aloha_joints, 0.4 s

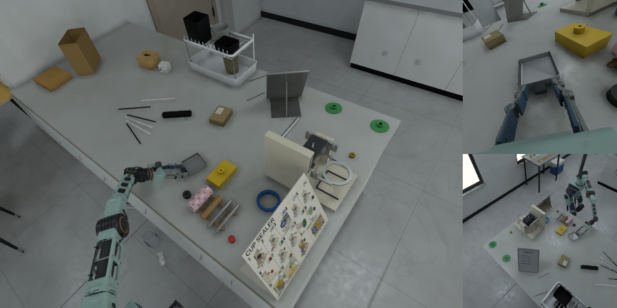R joints 39 94 -6 24 -58 56 -78, 479 -663 25, -25 -78 -57, -95 30 0, 57. Torso joints 371. Base. Camera -387 -231 1243, 45 -43 -78, -78 -61 -11
[0.686, 1.640, -0.102, 0.414, -1.017, 0.971, -1.360, 0.41, 0.371, 0.000, 0.000, 0.000]

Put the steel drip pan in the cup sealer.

[0.688, 1.651, -0.099, 0.390, -1.014, 0.977, -1.371, 0.12, 0.371, 0.000, 0.000, 0.000]
